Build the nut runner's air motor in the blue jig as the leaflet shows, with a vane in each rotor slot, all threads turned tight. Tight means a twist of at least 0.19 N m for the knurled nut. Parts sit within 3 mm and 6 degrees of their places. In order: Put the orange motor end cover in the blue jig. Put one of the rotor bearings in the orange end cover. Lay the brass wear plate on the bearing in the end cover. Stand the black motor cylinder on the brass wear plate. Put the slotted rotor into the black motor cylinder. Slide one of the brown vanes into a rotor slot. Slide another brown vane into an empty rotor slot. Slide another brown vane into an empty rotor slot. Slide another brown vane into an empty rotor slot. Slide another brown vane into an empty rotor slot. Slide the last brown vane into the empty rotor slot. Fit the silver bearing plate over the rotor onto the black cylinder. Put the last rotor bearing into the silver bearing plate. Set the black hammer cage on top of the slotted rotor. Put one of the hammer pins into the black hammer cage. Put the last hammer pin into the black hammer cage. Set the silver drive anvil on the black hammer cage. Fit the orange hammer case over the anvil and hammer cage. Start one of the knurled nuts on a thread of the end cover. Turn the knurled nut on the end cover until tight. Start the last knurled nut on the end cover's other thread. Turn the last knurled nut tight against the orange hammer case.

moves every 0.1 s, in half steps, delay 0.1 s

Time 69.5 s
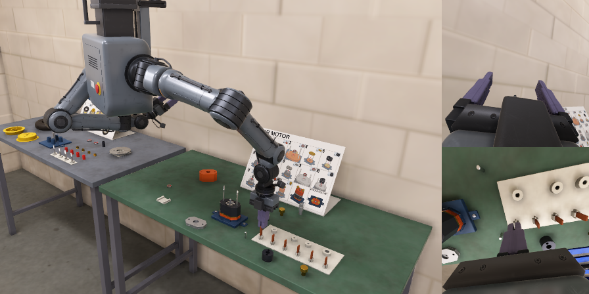C520 R544678538501600500579500439003e510558494 L448592692573449545552500415094e334606616

R462402554499480502500
R454406568499474502500
R445414578499470502500
R442424583499468502500
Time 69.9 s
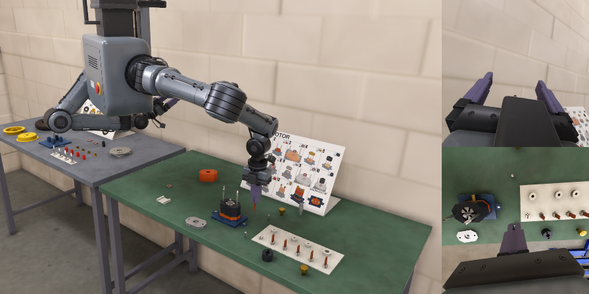C520 R536657549500600500587500451003e507553491 L448592692573449545552500415094e334606616

R441446585499466502500e542488543
R442474583499468502500
R449510573500472500500
R457546557500478500500
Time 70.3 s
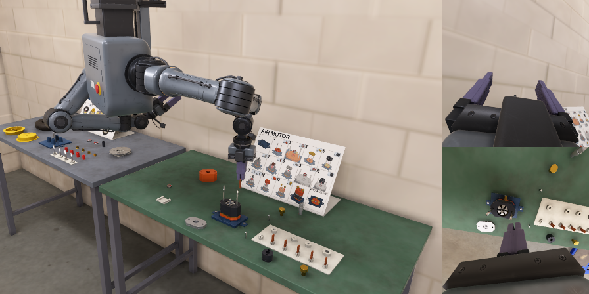C520 R522644567500600500596500474003e514551499 L448592692573449545552500415094e335606616

R471572536500486500500
R486582521500492500500
R493566510
R497540503502498501500
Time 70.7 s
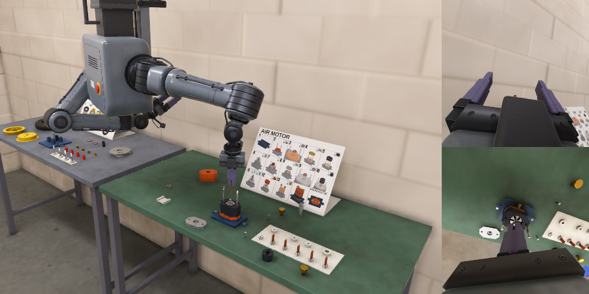C520 R515659575500600499599500486003e521558510 L448592692573449545552500415094e335606616

R500518500
hold
hold
hold
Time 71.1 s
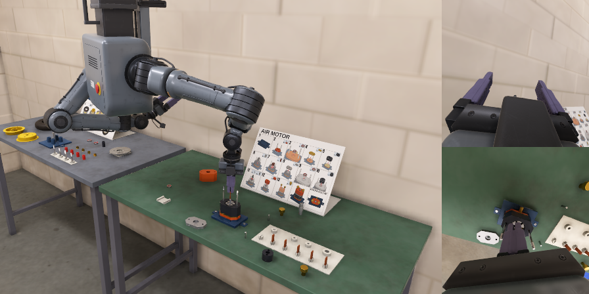C520 R515664576500600500599500486003e521560511 L448592692573449545552500415094e335606616

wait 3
R501502498
R502506499501498498500
R502510499
R500512500500498500500
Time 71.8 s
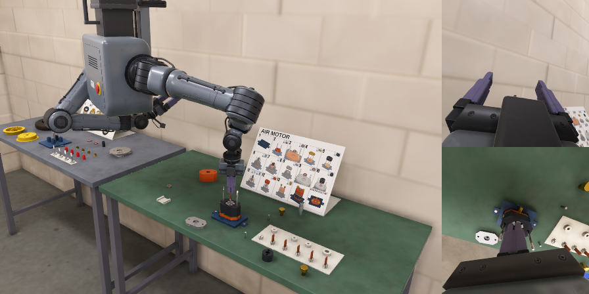C520 R515665576500600500599500487003e521561511 L448592692573449545552500415094e334606616

R499510502
R498510499
R498510499
R500510500
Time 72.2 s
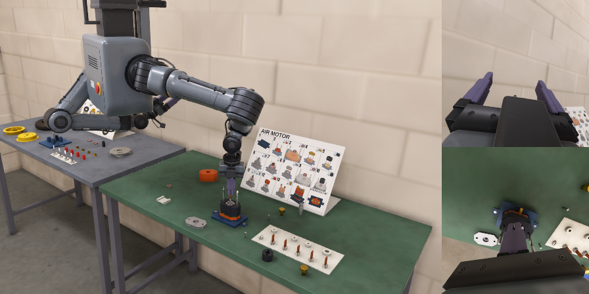C520 R515667576500600500599500488003e521562512 L448592692573449545552500415094e334606616

R500510500
R500510500
R500510500
R500510500
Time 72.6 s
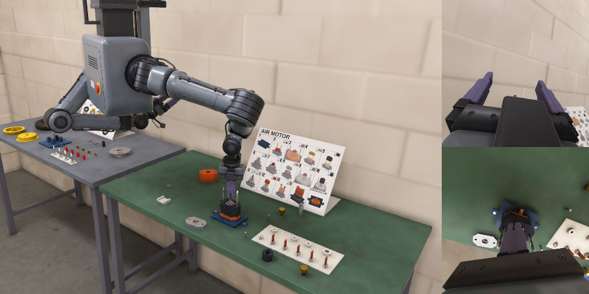C520 R515669576500600500599500488003e521563512 L448592692573449545552500415094e335606616

R500510500
R500510500
R502510501
R502508501
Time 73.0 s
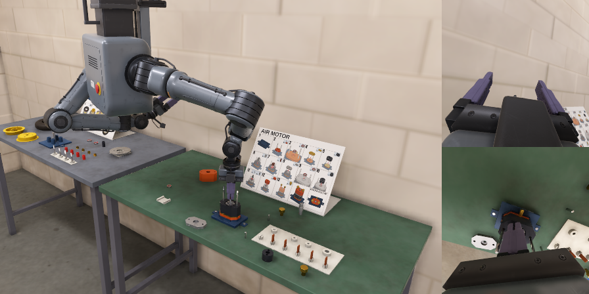C520 R515672576500600500599500488003e521564513 L448592692573449545552500415094e335606616

R500508500
R500510500
R500508500
hold
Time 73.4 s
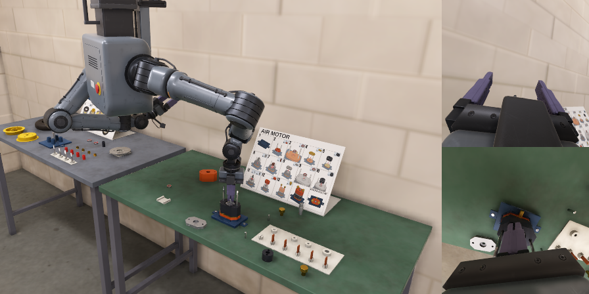C520 R515674576500600500599500488003e521565513 L448592692573449545552500415094e335606616

hold
hold
R500502500500500500510
hold
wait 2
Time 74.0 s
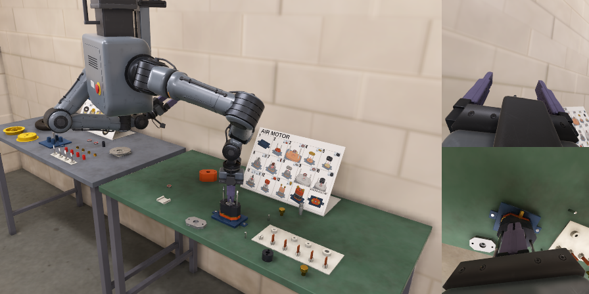C520 R515674576500600500599500488003e521565513 L448592692573449545552500415094e334606616

hold
hold
hold
hold
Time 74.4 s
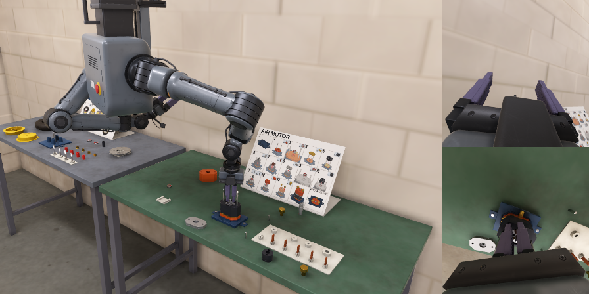C520 R515674576500600500599500488013e521565513 L448592692573449545552500415094e334606616

R501476498
R503450497500502500503e499470487
R510422486500504500500
R520406474500508500500
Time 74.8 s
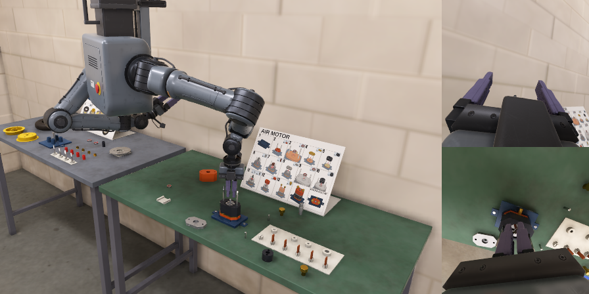C520 R516667575501600500599500487013e521562512 L448592692573449545552500415094e334605616

R534416453500516500500
R549438435498522499500
R564472418498526501500
R573504408499530502500
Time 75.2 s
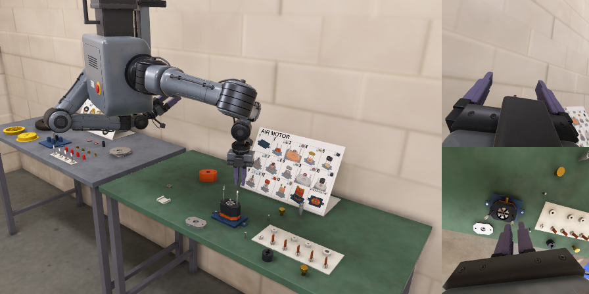C520 R525650564501600500597499474016e514553499 L448592692573449545552500415094e334605616

R574530404500532500500
R572548406500532500500
R568562413500530500500
R564572420501526498500
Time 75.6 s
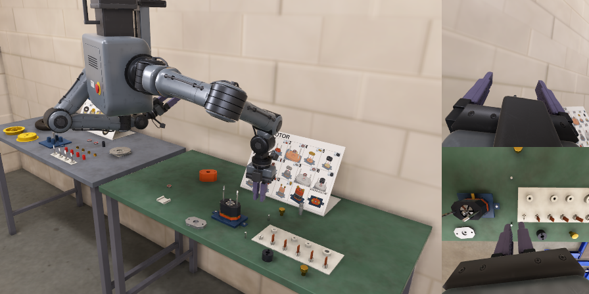C520 R542658544500600500587500451016e507553491 L448592692573449545552500415094e334605616

R552576433499522498500
R539574449499518498500e521518522
R525556470501510498500
R512536487501504498500
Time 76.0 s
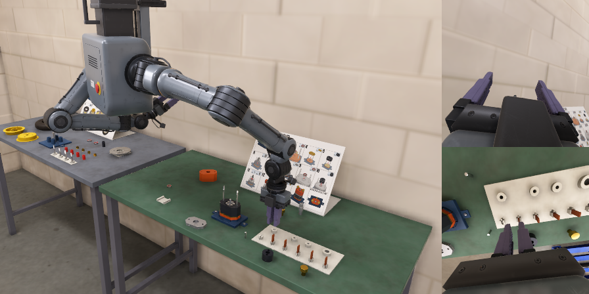C520 R553674531500600500579500438016e509557493 L448592692573449545552500415094e335605616

R503518497
R500506500
hold
hold
hold
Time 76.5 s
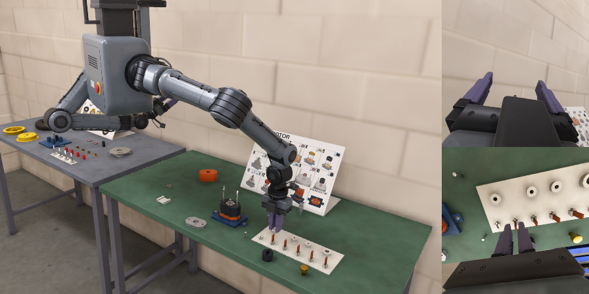C520 R554677530501600500578499438016e510558495 L448592692573449545552500415094e335605616

hold
hold
R499512502
R499524502499500502500
R499526502
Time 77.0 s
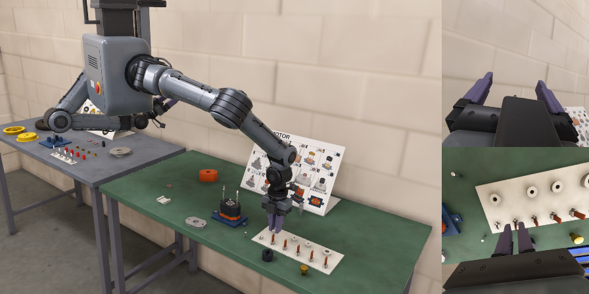C520 R554679530501600500578500438016e510559496 L448592692573449545552500415094e335605616

R499518502500500500485
R500510500
R500506500
hold
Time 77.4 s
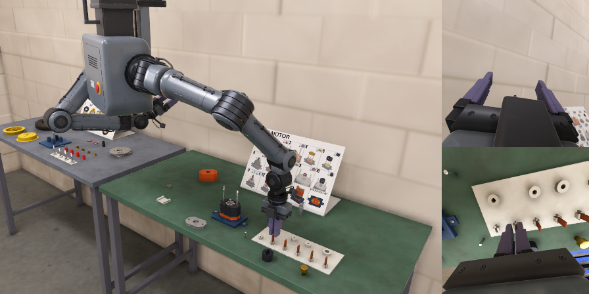C520 R554683530500600500578500438004e512561498 L448592692573449545552500415094e335605616

R500502500
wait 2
R500482500
R497458503500506500500
R486434513500526500500
